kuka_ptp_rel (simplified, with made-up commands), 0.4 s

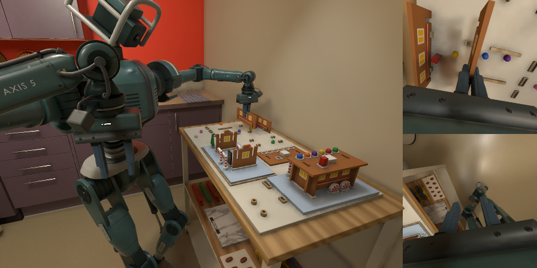R joints 103 77 -78 131 108 -106 -74, 310 -300 223, 0 0 -100, -76 -65 0, 40. L joints 74 93 -75 94 -89 88 -44, 357 554 108, 1 0 -100, -71 -71 -1, 7. Torso joints 424. Base. Camera 620 -542 446, -41 83 -38, 90 44 0

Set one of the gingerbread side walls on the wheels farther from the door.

L: PTP_REL {A1 1.26, A2 -5.14, A3 4.02, A4 9.95, A5 -0.21, A6 5.36, A7 14.90}
L: GRIP(3.8)
